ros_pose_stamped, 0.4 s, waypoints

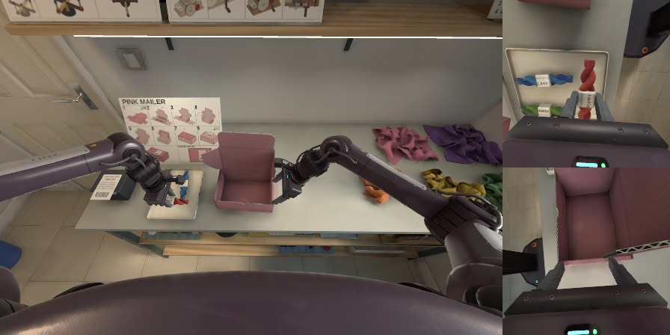R 458 -94 940, 4 46 -89, 100 -8 0, 84. L 423 307 933, 2 0 -100, -100 6 -2, 31. Base. Head 0 54. Camera 124 1 1562, 58 0 -81, 0 -100 0
right_pose: {position: {x: 0.4581, y: -0.0939, z: 0.9398}, orientation: {x: -0.715, y: -0.658, z: -0.173, w: 0.161}}
right_gripper: {position: 0.0841}
left_pose: {position: {x: 0.4229, y: 0.3068, z: 0.9333}, orientation: {x: -0.685, y: 0.729, z: -0.006, w: 0.008}}
left_gripper: {position: 0.0313}
base: {forward: 0.0000, left: 0.0000, turn_left: 0.000}
head: {pan: 0.000, tilt: 0.951}

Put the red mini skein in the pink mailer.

right_pose: {position: {x: 0.4579, y: -0.0943, z: 0.9283}, orientation: {x: -0.717, y: -0.658, z: -0.169, w: 0.154}}
right_gripper: {position: 0.0839}
left_pose: {position: {x: 0.4381, y: 0.2189, z: 0.9837}, orientation: {x: -0.678, y: 0.733, z: -0.043, w: 0.039}}
left_gripper: {position: 0.0286}
base: {forward: 0.0001, left: 0.0001, turn_left: 0.000}
